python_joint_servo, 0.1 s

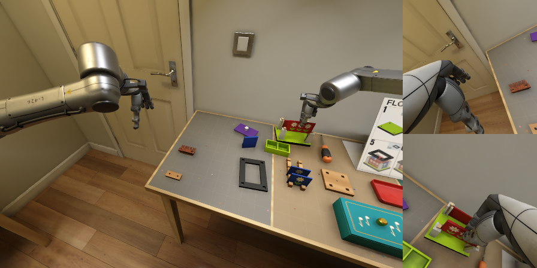R joints 91 68 -105 69 -90 43 -140, 759 -410 125, -4 0 -100, 97 -24 -4, 0, tips 17 39 135, 18 56 136, 7 48 74, -11 45 65. L joints 62 70 -47 131 60 -88 72, 604 241 238, 0 0 -100, -100 0 0, 104, tips 9 10 133, 25 -112 135, 7 -113 135, -11 -113 131. Torso joints 659. Camera 140 5 565, 75 5 -66, 7 -100 0
right.servo_j([1.590, 1.189, -1.829, 1.208, -1.572, 0.751, -2.452])
right.gripper.move(0.000)
right.move_thumb(0.017, 0.039, 0.135)
right.move_index(0.018, 0.056, 0.136)
right.move_middle(0.007, 0.048, 0.074)
right.move_ring(-0.011, 0.045, 0.065)
left.servo_j([1.089, 1.214, -0.821, 2.290, 1.048, -1.542, 1.251])
left.gripper.move(0.104)
left.move_thumb(0.009, 0.010, 0.133)
left.move_index(0.025, -0.112, 0.135)
left.move_middle(0.007, -0.113, 0.135)
left.move_ring(-0.011, -0.113, 0.131)
torso.move(0.659)

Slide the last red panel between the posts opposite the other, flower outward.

right.servo_j([1.579, 1.183, -1.830, 1.204, -1.578, 0.740, -2.445])
right.move_thumb(0.018, 0.047, 0.133)
right.move_index(0.018, 0.053, 0.135)
right.move_middle(0.007, 0.048, 0.073)
left.servo_j([1.089, 1.213, -0.821, 2.289, 1.048, -1.542, 1.251])
